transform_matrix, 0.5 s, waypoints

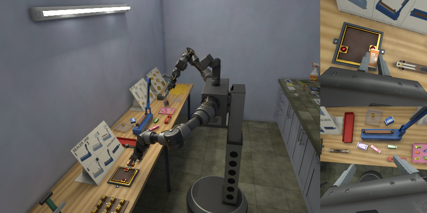R 489 -136 367, 46 13 -88, 28 -96 0, 110. L 575 504 87, 54 1 -84, 2 -100 0, 23. Base. Camera -58 1616 1076, 30 -86 -41, -95 -30 -6
right matrix: 0.842 0.277 0.462 0.489 0.243 -0.961 0.133 -0.136 0.481 0.000 -0.877 0.367; gripper: 0.110
left matrix: 0.844 0.017 0.536 0.575 0.013 -1.000 0.011 0.504 0.536 -0.003 -0.844 0.087; gripper: 0.023
base: 0.000 0.000 0.000

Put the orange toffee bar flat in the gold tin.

right matrix: 0.843 0.277 0.462 0.489 0.243 -0.961 0.133 -0.137 0.481 0.000 -0.877 0.366
left matrix: 0.845 0.009 0.535 0.575 0.006 -1.000 0.008 0.504 0.535 -0.003 -0.845 0.066; gripper: 0.013
